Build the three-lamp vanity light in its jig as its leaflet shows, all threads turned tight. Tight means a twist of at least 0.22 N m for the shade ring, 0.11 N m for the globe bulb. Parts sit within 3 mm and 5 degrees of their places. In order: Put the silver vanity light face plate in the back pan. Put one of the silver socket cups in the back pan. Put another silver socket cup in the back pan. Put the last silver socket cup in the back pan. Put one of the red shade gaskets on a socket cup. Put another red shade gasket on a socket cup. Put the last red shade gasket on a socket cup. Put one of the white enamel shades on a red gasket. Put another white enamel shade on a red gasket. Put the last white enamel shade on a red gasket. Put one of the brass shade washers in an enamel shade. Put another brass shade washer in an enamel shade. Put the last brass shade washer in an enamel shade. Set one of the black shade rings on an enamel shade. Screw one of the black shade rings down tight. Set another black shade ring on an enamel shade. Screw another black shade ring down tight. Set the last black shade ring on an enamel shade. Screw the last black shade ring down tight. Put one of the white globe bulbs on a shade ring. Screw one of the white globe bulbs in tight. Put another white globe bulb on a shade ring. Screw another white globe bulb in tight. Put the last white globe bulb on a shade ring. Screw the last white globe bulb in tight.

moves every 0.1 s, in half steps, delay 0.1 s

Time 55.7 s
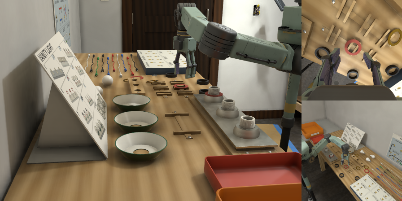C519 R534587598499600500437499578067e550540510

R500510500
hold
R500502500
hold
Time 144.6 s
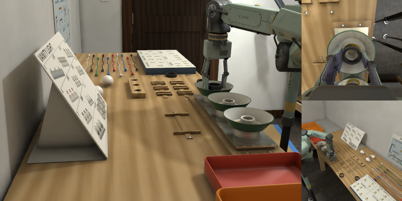C519 R556581539500600501600500507051e609531466

hold
R500502500
hold
hold
R500502500500532500500
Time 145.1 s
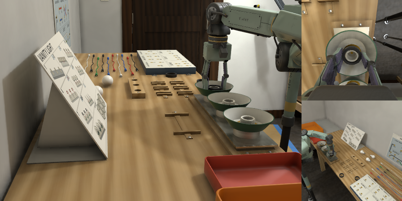C519 R556583539499600501600501507051e609532466

R500502500500566500500
R500502500500594500500e481540493
R500502500500614500500e487526496
R500502500499622501500e496508499
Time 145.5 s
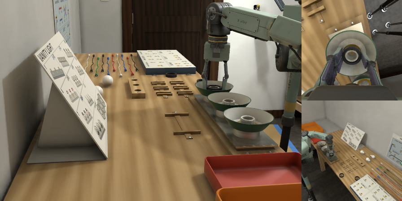C519 R556583539500600501594501467051e607537465

R500502500499624501500e496508499
R500502500499622501500e496510499
R500502500499622501500e503496500
R500502500499622501500e504496498
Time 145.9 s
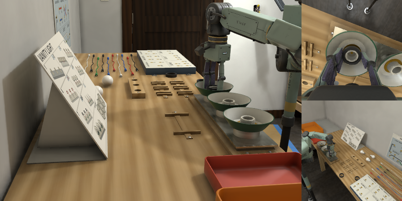C519 R556583539500600501532501405051e605539465

R500502500499622501500e501502499
R500502500500624500500e504496498
R500502500500622500500e503494500
R500502500500624503500e499508499
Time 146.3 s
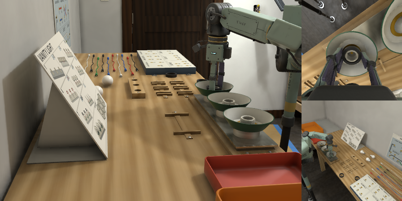C519 R556583539500600501447501415051e606538465

R500502500500622503500e500506500
R500502500499620501500e501500499
R500502500499624501500e497504500
R500502500500624503500e503500500
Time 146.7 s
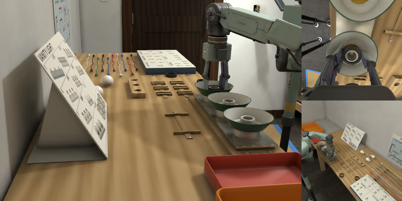C519 R556583539500600501401500489051e606539465

R501502501500624503500e507492501
R501502501500620503500e504500498
R501502501500620503500e503506497
R501502501501622501500e503506497
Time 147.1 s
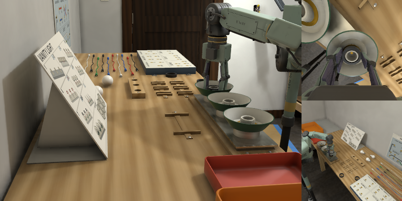C519 R556583539500600500430500571051e605538465

R501502501501622501500e501512496
R501502501501620501500e506502497
R501502501501618501500e497516497
R500502500501604501500
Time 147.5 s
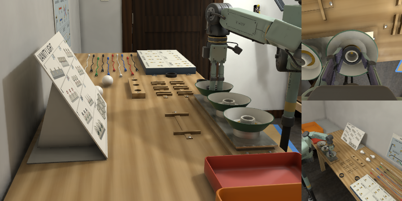C519 R556583539500600500512500599051e605539465

R500502500501582501500
R500502500501546501500
hold
hold
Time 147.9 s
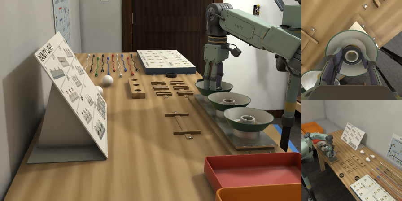C519 R556583539500600500565500576051e602545465

hold
R500502500501460499510
R500502500501420499500e524458501
R500502500501396501500
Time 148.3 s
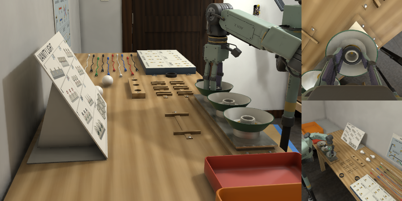C519 R556583539500600500558500582053e602544465

R500500500501384501500
R500500500501378499500e537432510
R500498500501378499500
R500498500500378500500e519464509
